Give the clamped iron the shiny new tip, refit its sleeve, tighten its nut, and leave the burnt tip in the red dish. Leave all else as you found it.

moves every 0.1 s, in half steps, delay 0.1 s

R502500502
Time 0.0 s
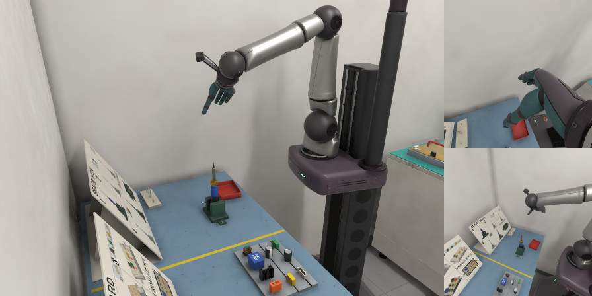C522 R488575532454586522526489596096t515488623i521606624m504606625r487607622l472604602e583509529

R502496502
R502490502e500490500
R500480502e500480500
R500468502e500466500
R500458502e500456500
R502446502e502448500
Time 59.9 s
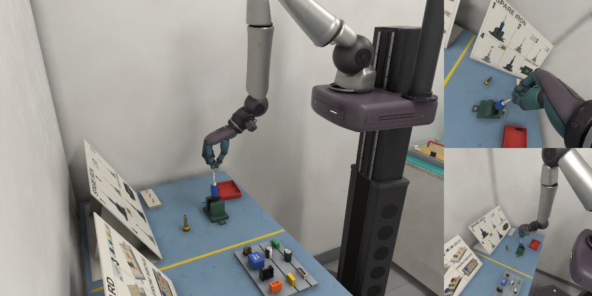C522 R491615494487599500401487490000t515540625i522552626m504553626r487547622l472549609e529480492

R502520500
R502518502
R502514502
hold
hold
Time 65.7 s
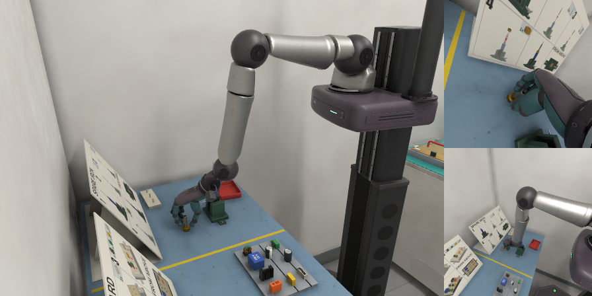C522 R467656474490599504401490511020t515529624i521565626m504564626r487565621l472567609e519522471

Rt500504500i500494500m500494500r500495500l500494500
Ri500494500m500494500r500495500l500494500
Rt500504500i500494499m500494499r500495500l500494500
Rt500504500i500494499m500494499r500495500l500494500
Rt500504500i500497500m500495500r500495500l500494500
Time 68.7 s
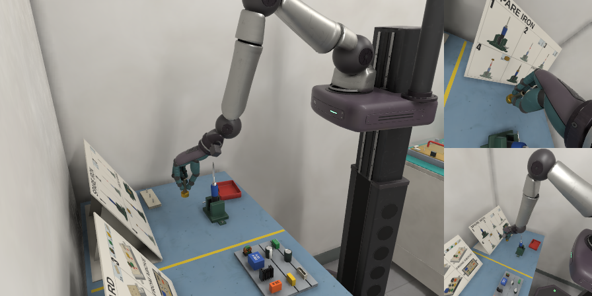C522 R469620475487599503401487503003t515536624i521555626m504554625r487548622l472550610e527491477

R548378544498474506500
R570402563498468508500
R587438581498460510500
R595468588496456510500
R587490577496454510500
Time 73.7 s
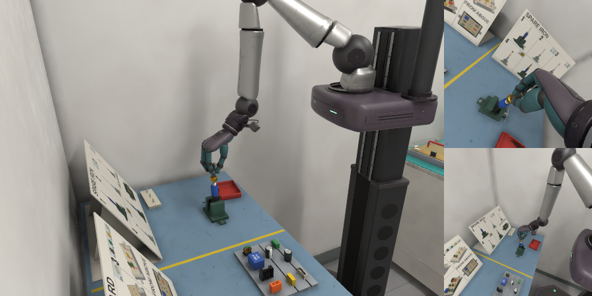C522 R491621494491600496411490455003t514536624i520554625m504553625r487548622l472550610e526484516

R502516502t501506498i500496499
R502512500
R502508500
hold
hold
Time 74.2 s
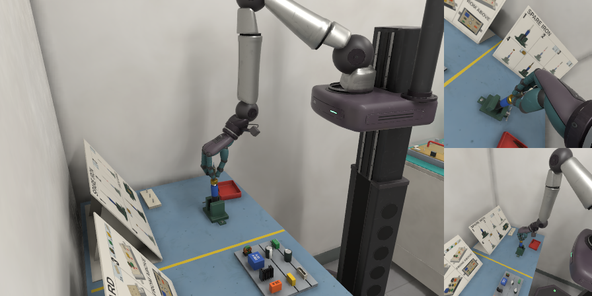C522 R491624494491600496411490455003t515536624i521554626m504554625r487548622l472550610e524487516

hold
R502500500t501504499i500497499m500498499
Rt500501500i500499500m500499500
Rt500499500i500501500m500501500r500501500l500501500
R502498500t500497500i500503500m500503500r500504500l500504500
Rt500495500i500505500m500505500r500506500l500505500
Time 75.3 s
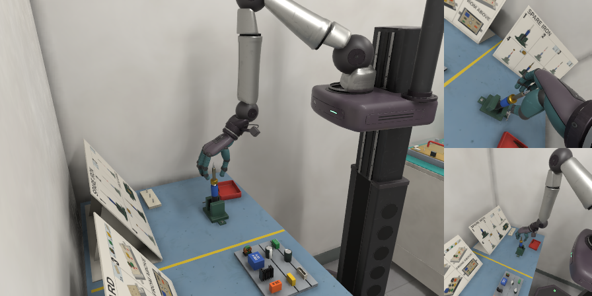C522 R491624494491600496411490455041t514519624i521575625m504574625r487571622l472574610e524488516

Rr500504500
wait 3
R504500500
R506508492
R511516482500500498500
R515524473504500490500
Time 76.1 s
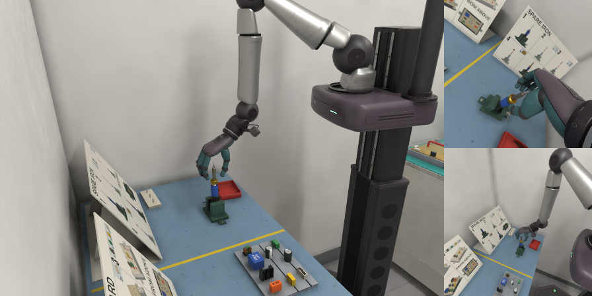C522 R491624494491600496411490456042t515518624i521575625m504576625r487576622l472578609e524488516

R515526467509500482500
R517522469509500484500
R519518475
R535510485
R546506500
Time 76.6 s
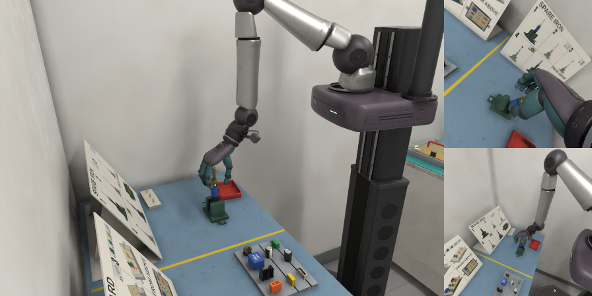C522 R494629488499600500411499455042t515518624i521575625m504576625r487576622l472578609e522490509

R529502529
R498500558
R469500583
R459500591r499494499
R458500558m499496500r500492499
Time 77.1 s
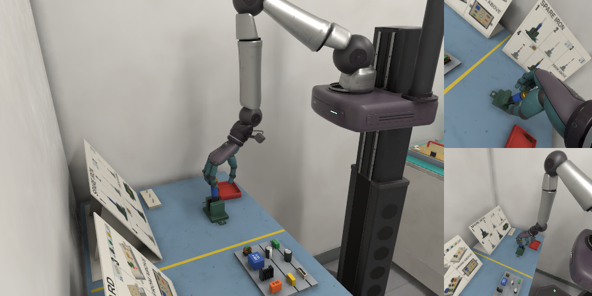C522 R497630493499600500411499454044t515518624i521575625m505579625r488582622l473578609e522491513

R466500509m499492499r500498500
R494500448i499492500m500497500
R525498409m500499500r500501500
R555498420i500499500m500501500
R561498460
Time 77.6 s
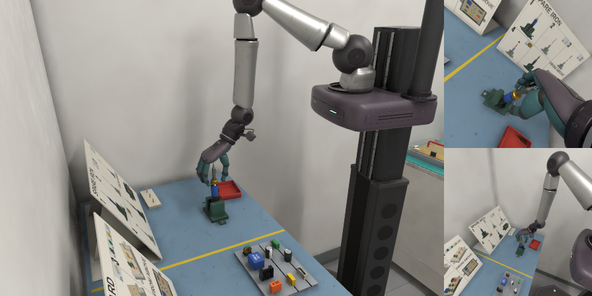C522 R492630493500600500411500455041t515518624i521575626m504574625r487575622l473578609e522491513

R535500517i500501500
R500500558
R471500583r500499500
R459500593r499494500
R458500558r499492499
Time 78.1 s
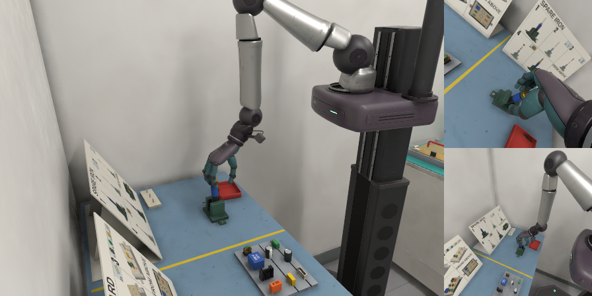C522 R497630493499600500411499454044t515518624i521575626m505579626r488582622l473578609e522491512

R464500509m499492499r500498500
R494500448i498492499
R525500409i499495499m500499500r500501500
R555500420i500499500
R561500460m500501500
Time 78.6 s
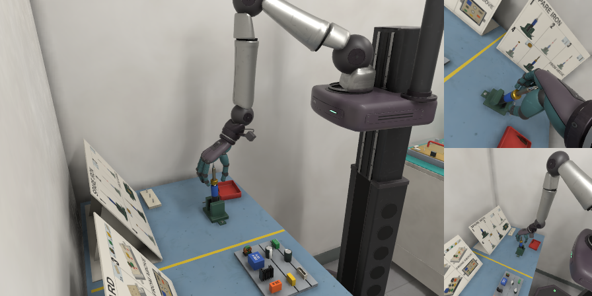C522 R493630493500600500411500455041t515518624i521574625m504574625r488575622l472578609e522491513

R535500517
R500500558
R469500585
R457500592r499494500
R458500558r499492500
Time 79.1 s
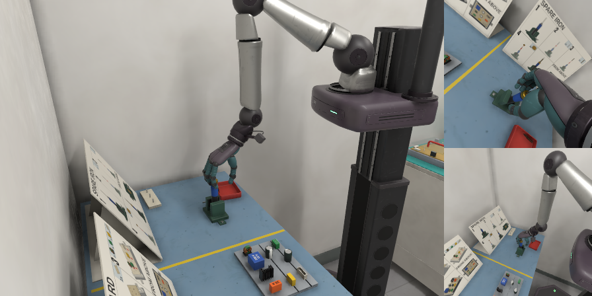C522 R497630493499600500411499454043t515518624i521575625m505579626r488582622l473578609e522491512

R466500509m499492499r500498500
R494500448i498492499m500498500
R525498411i499495499r500501500
R555498422i500499500
R561498460i500501500
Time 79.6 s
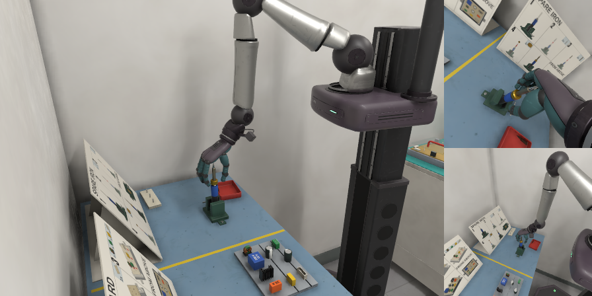C522 R492630493500600500411500455041t515518624i521574625m504575625r487575622l473578609e521491512

R535500517
R498500558i500501500
R471502585
R459502593r499494499
R458502558r500492499
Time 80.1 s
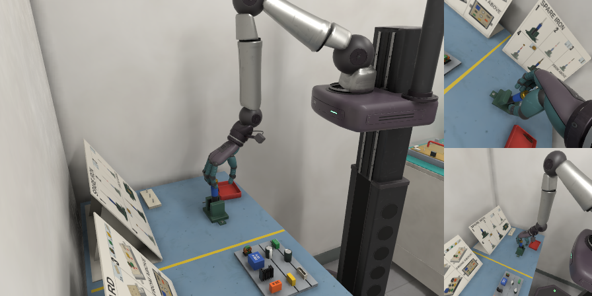C522 R497630493499600500411499454043t515518624i521575625m505578626r488581622l473578609e522491512

R466500509m499492498r500498500
R494500448i499492499m500498499
R525498411i500495500r500501500
R555498422i500499500r500501500
R561498460
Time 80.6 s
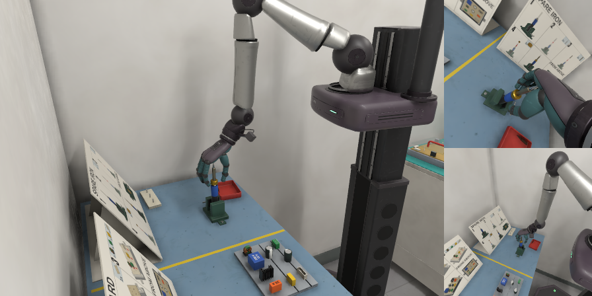C522 R493630493500600500411500455041t515518624i521574625m504574625r487575622l473578609e521491512

R535500517i500501500
R498500558i500501500
R469502583e501502568
R459500593r499494499
R458500558m499497500r499492499
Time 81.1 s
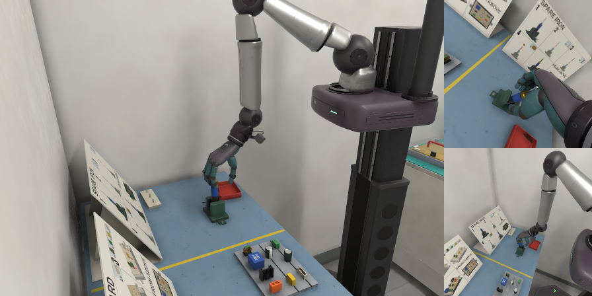C522 R497630493499600500411499454043t515518624i521575625m505578625r488582622l473578609e521491511

R463500515m499492499r500498500
R472500487i499492499m500498500
Ri500496500r500501500
Ri500499500m500501500
hold
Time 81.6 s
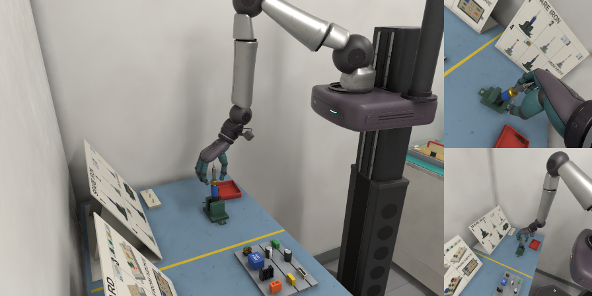C522 R490630498500600500411500455041t515518624i521574625m504574625r487575622l473578609e522491515

Ri500501500
hold
R513498480
R532500441
R555500424
R568500440
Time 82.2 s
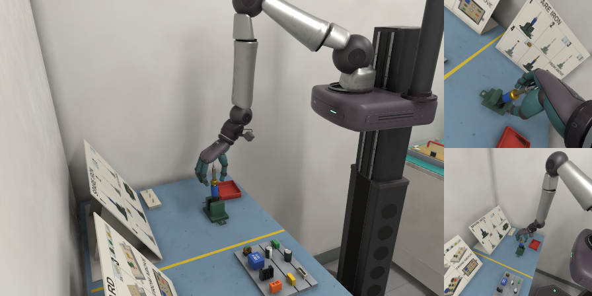C522 R491630495500600500410500456042t515518624i521575625m504575625r487575621l472578609e521491512

R552500490
R517498539
R481500573
R461500593
R457500578r499492500
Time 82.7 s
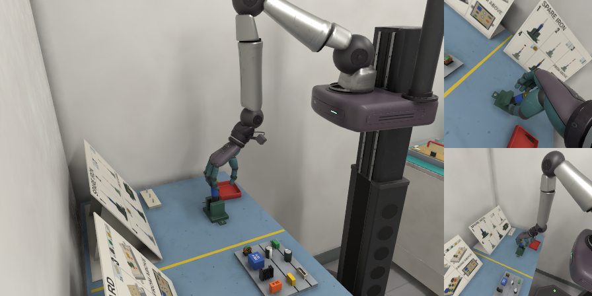C522 R498630491499600500411499455042t515518624i521575625m504575625r488583622l473578609e521491508

R459500534m499492499r500496500
R479500477i498493500r500499500
R511500422i499493500m500499500
R543498412i500498500r500501500
R562498438
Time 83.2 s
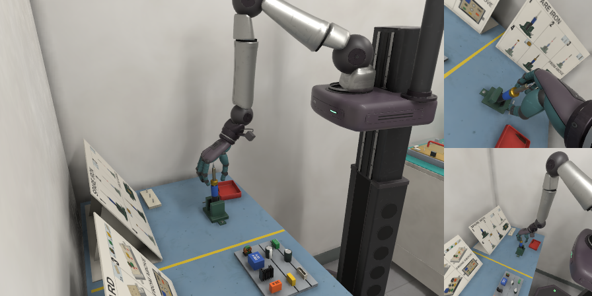C522 R492630496500600500411500455041t515518624i521575626m504574625r487575622l473578609e521491512

R550498490i500501500
R517500539
R481502571
R461502593
R457502578r499492499
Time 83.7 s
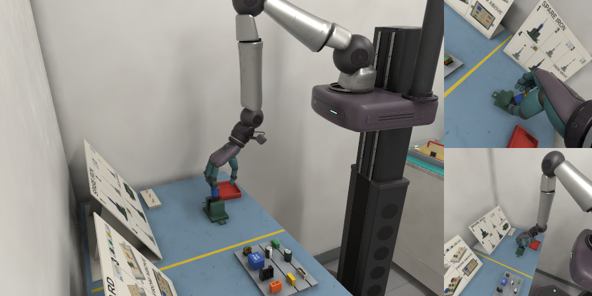C522 R498630491499600500411499455041t515518624i521575626m504575625r489583622l473578609e521491508

R459500536r500495499
R479500479m500496499r500499500
R511498422i499493499m500499500
R543498412i500498499
R562498436i501500500
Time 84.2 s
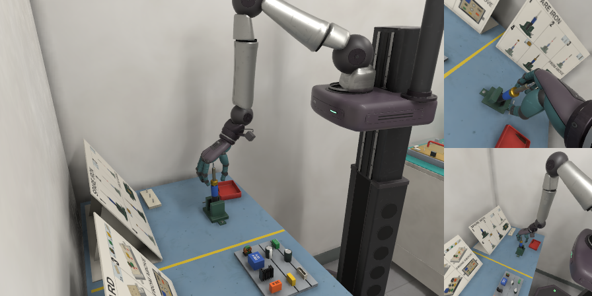C522 R492631496500600500411500455041t515518624i521575625m504575625r488575621l472578609e521491512

R550500490i500501500
R517500539
R481500573
R460500595
R457500578r499492499
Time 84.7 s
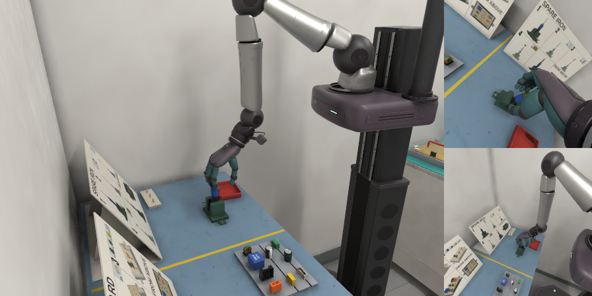C522 R498630491499600500411499454041t515518624i521575625m504575625r489583622l473578609e521491508

R459500536
R479500479m500496499r500499500e497502472
R511500422i500494500r500501500e497500422
R543500412i500498500m500501500r500501500e497500408
R562500436i500500501m500501500e501500428
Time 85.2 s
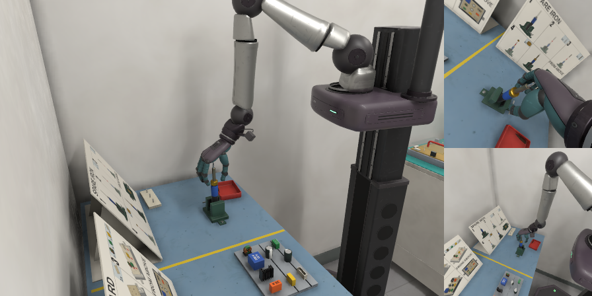C522 R492631496500600500411499455041t515518624i521575625m504575625r488575621l472578609e521491511

R550500490i500501500e499500474
R517500541
R481500573
R461500593
R457500578r499491499
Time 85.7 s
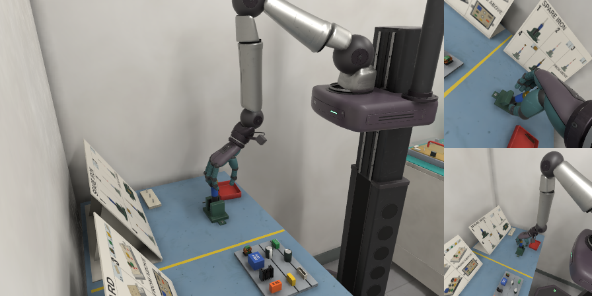C522 R498631491499600500411499454042t515518624i521575625m504575625r489583622l473578609e521492506

R457500538m498493499r499494500
R477500481m499494499r500499500
R509500424i499493499m500499500
R541498411i500498500r500501500
R564498436
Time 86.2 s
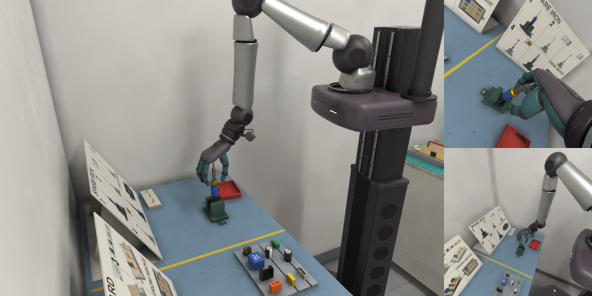C522 R492631496500600500411499455042t515518624i521575625m504575625r488575621l473578609e521492511

R550498488
R517500539i500501500
R481500573
R460500595
R457500578r499492499
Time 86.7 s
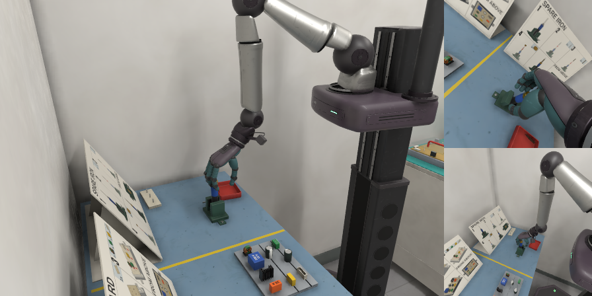C522 R498631491499600500411499454042t515518624i521575625m504575625r489583622l473578609e521492506

R457500538m498493499r500495500
R468498495i498493499m499494499r500499500
R483498465i499493500m500499500
R497496462i500498500r500501500
hold
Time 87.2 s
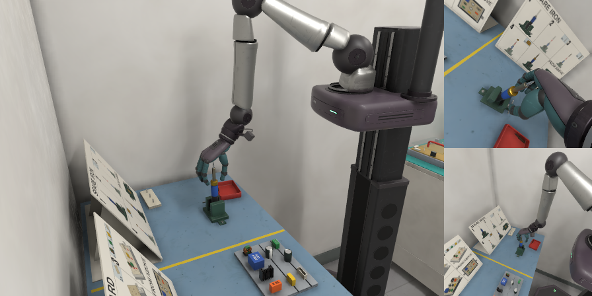C522 R491631498500600500411500455041t515518624i521575625m504574625r488575622l473578609e521492512

Ri500501500
hold
hold
Rt500511500i500488500m500488500r500488500l500488500
hold
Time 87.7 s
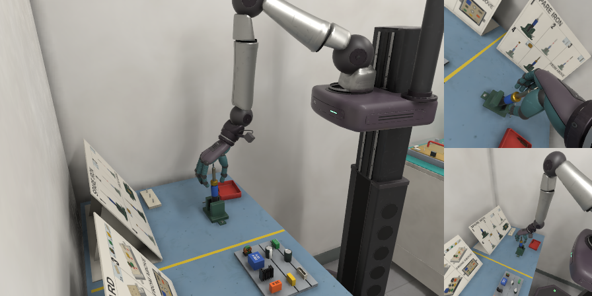C522 R491630495500600500411500455042t515518624i521575625m504575625r488576622l473578609e521491510

R502498502t500511500i500487500m500488500r500488500l500488500
Rt500509500i500494500
Rt500499500i500499500m500499500r500494500l500494500
Rt501513496i500493497m500497498
Rt502527489i499485494m500493496
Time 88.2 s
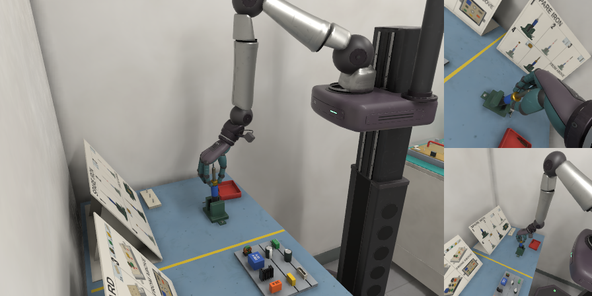C522 R491630495500600500411500455019t515528625i521563626m504562626r488561622l472563609e521491510

Rt504535484i499481492m500491496
Rt504534484i499481492m501491496
Rt504535484i499478492m501489496r500497500l500498500
Ri498478491
Rt503533485i497479492r500498500
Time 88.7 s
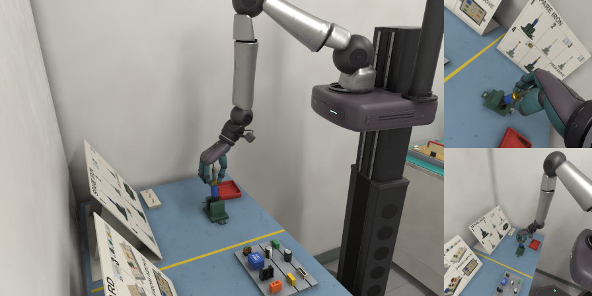C522 R491630495500600500411500455015t516532624i523562625m504562625r488558622l472560609e521491510

Rt503531487i496481493
Rt503528488i497483493m501491496
Rt502526490i498484494
Rt502523491i499485494m501492497
Rt502522492i499486495
Rm500493497
R500498500500514500500t502522492
R500498502500536500500
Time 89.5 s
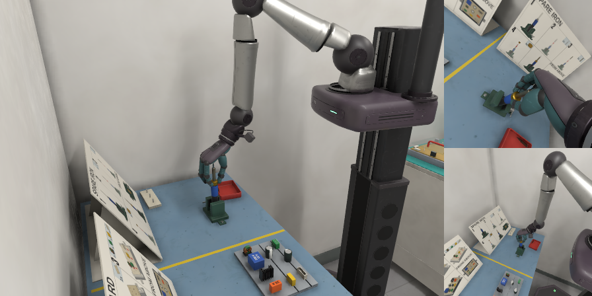C522 R491630495500600500410500455016t516530624i521561626m504561625r488556622l472558609e521491510

R500498502500560500500
R500498502500574500500t503524491i499485495m501492497
R500498502500580500500
R500498504500580500500t507525491
R500498504502580500500
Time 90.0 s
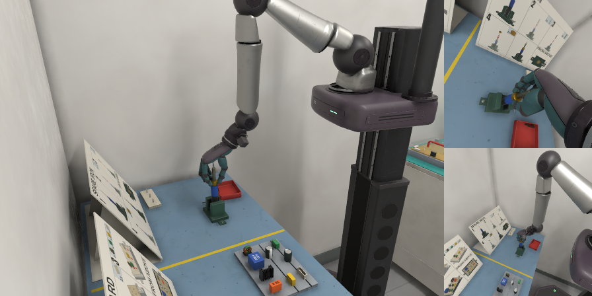C522 R491630494500600499400500496016t511530623i522560625m505563626r488556622l472558609e522491497

R502498504502580500500
R502500508502582500500t507524492i498490496m500489496
R504500510502582500500
R506500512502576498500t502522492i498490496m500485494r500498500l500497500e561526356
R510500512502564498500t496515494m500484494e569536359
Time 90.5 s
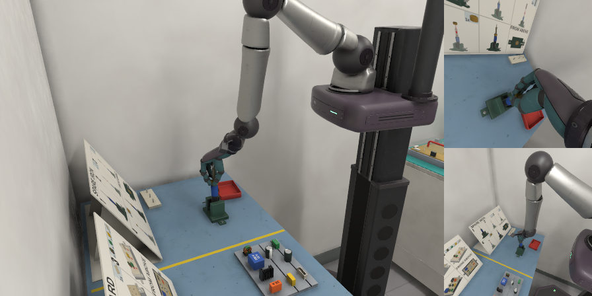C522 R489630493499600500413499549004t523540622i521554624m505563626r488555622l472558609e527492474

R514498511500554498500t494510496m499490497r500497500e565536380
R516500509500546500500t493503499i500495498e543528424
R516500509500534498500t493501500i500496499m500493497e521516463
R516500509t494498501i500497499m501492497e507508486
Rt494496501i500499500m501493497e500502498
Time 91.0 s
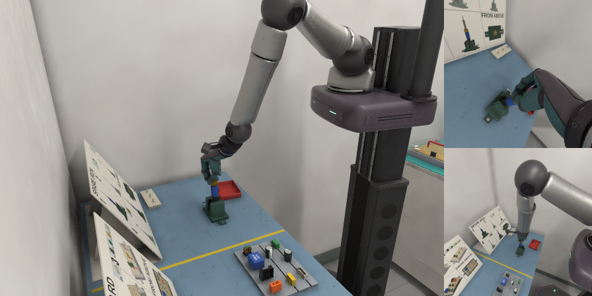C522 R489630494498600500435499576000t523547620i521552623m504562626r488552622l472555609e537497454

Rt493494502i500501500m500493498
Rt493493503m500494498
hold
Rt493492503i500501501m500495498r500501500l500501500
Rt492486503i500507501m499500498r500508501l499507501
Rt492478504i500515501m499508499r500518501l499515501
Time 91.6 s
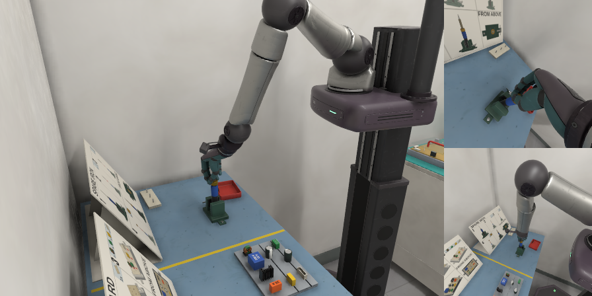C522 R489630494499600500437499577000t523546620i521555624m505562627r488552622l472555609e537497453

Rt491474504i500516500m500512499r500521500l501515500
Rt489471505i500513501r500514499l501511500
Rt486467504i500507500l501509499
Rt488478501m500501500
Rt498497500
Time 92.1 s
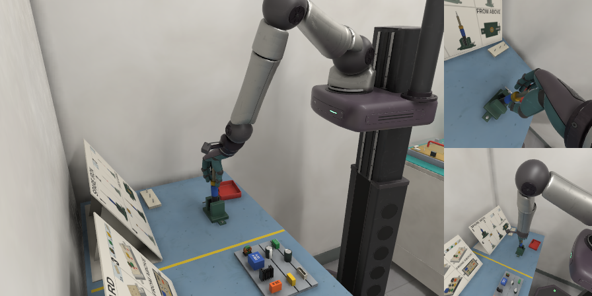C522 R491630495500600500437500577039t515519624i521573626m504574626r487574622l472573610e538497453

Rt502506500l500501500
R502500504
R502500504500494500500e502502496
R504500504500482500500t501502500e500502500
R504500504500470500500
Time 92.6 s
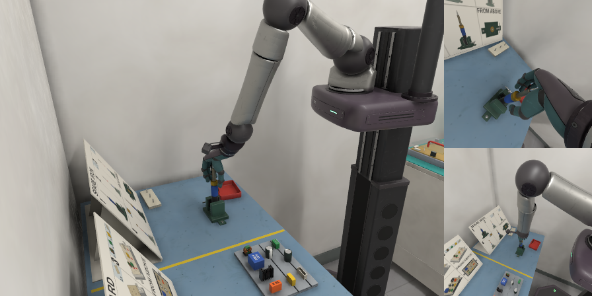C522 R491630495500600500436500577041t514519624i521574625m504574626r487574622l472577609e537498453

R504500504500460500500e464478561
R502500502498454500500e444468602
R500498502498440500500e433464636
R498498500498424500500
R500496498498410502500
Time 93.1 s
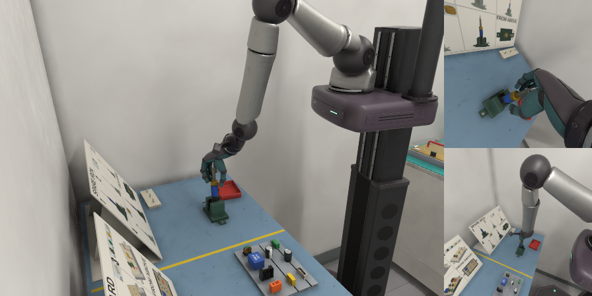C522 R491631495501600501418500557040t515519624i521574625m504574626r487574622l472577609e531494466

R502498496498404502500
R502498498496404502500
R502498500498404500500
R502498502498404500500
R502498502498408500500
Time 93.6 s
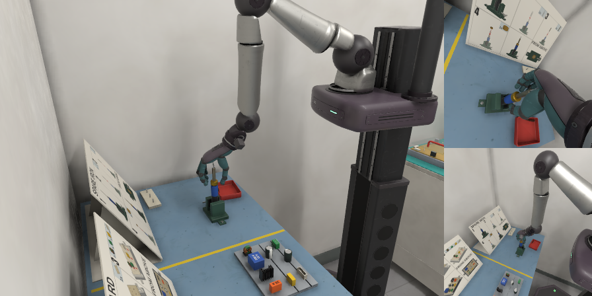C522 R491630495500600500400500497040t515519624i521574625m504574626r487574622l472577609e522491493

R502498504500434500500
R502500504500462500500
hold
hold
hold
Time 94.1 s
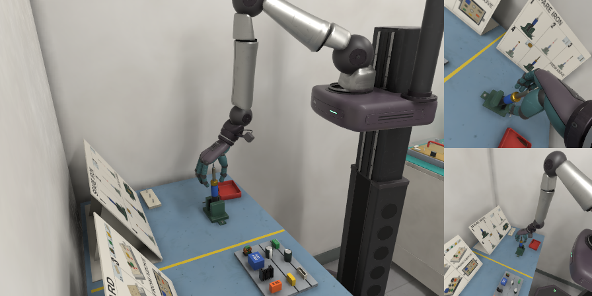C522 R491630495500600500411500455040t515519624i521574625m504574626r487574622l472577609e521491510

R502498502
Rt500511500i500489500m500488499r500488500l500489500
hold
Rt500511500i500488500m500487500r500488500l500489500
Rt500508500i500495500m500496500l500494500
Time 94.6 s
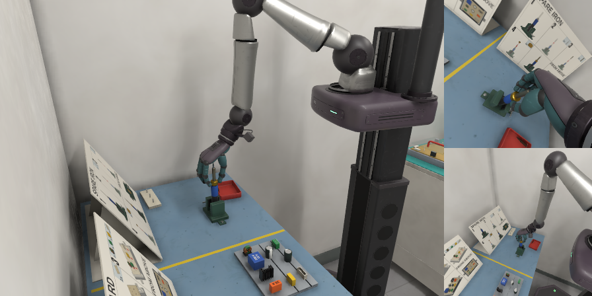C522 R491630495500600500411500455022t515528624i521565625m504564625r487564622l472567609e521491511

Rt501500500i500499500m500501500r500496500l500494500
Rt502514495i499493497m500498498
Rt503528489i499486495m500493497
Rt504536483i499481492m500490496
Rt503531486i499482493m501491496
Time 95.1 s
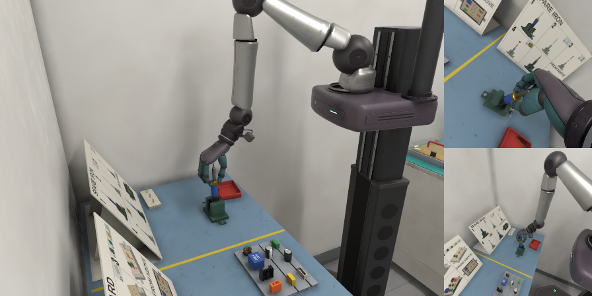C522 R491630495500600500411500455017t516531624i521563625m504562625r487559622l472560609e521491511

Rt503534484i499480492m501491496
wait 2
Rt503532485
hold
Rt502531486i500481493
hold
Rt501530487i499482493
hold
R500498500500514502500
R500498500500538502500t501529487m501492496
R500498500500560502500
R500498500500572500500
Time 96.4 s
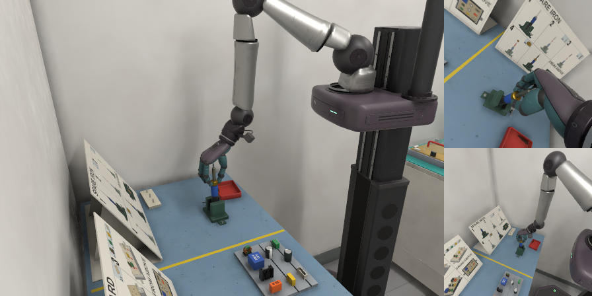C522 R491630495500600500408500461016t515532624i521563625m504562625r487559622l472560609e521491508

R498498502500578500500
R500498504500580500500t507531486m500489495
R500498506500582500500t510531486m500488495
R500496506502582500500t513531486m500487495
R500496508502582500500
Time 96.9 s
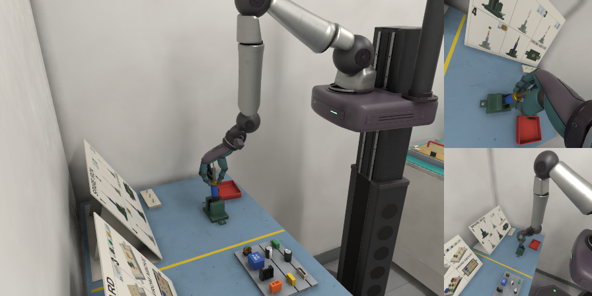C522 R491631494500600499401500512015t506532622i521561624m504564625r487559622l472560609e523491489

R502496508502582500500t516531486
R504498508502578500500e559520360
R502496502500568500500t517530487i498482493m500491496e565530362
R498496494500556502500t515528488i499480492m500498499e558528388
R496496492500546502500t515525489m500501500e536518435
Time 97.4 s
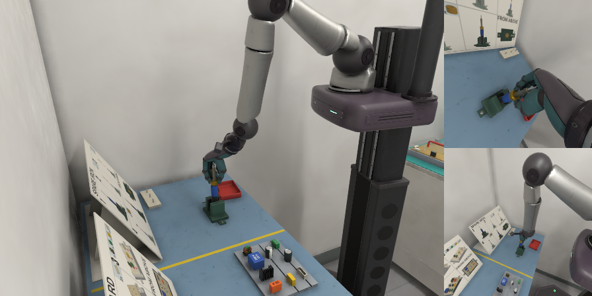C522 R491631496501600500422500562009t509535622i521564625m504555622r487559622l472560609e531494465

R492496492500530502500t513521491i500481493m500502501e517508471
R492496492t514520492i499482493
Rt515520492
Rt516519492
Ri499483494
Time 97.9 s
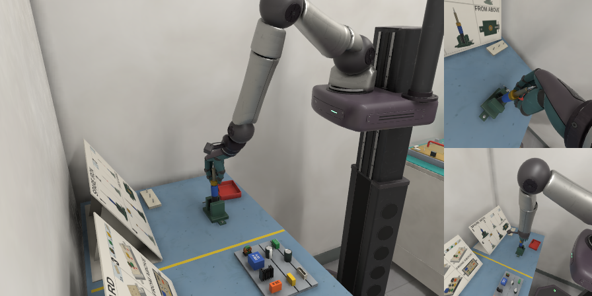C522 R492631496500600501436500577008t509536622i521563625m504555622r487559622l472560609e535497456

Rt513517494i499484494
Rt507508498i500493498
Rt500499500i501500500
Rt501498500i500503500m500503500r500503500l500503500
Rt502496500i500504500m500505500r500505500l500505500
Rt505486501i500513500m500512501r500512500l500516500
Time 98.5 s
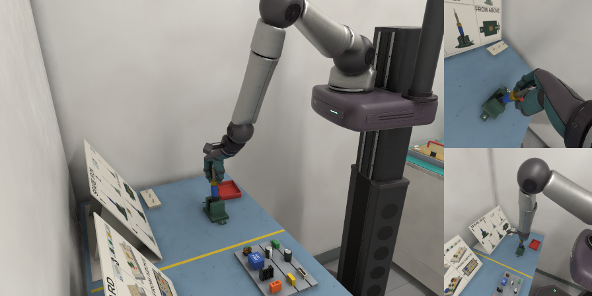C522 R491630496500600501436499577012t506534622i521565625m504556622r487559622l472561609e535497456

Rt508472501i500524500m500528502r500524500l501524500
Rt507474501i500517500m501527501r500521500l500518500
Rt504486501i500507500m500518501r500514499l501509500
Rt501498501m500504501l500505499
Ri500499500r500502500
